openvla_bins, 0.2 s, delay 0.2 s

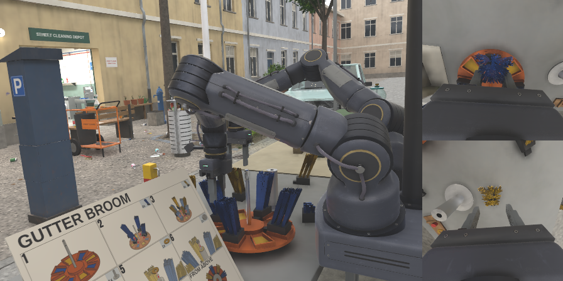R 100 80 1338, 6 98 18, -79 -6 61, 60. L 19 166 1049, 4 98 17, 53 -17 83, 37. Base. Camera 473, -6 -98 -18

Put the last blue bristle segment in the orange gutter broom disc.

129 149 132 128 130 128 139 128 128 128 128 128 128 136 128 128 128
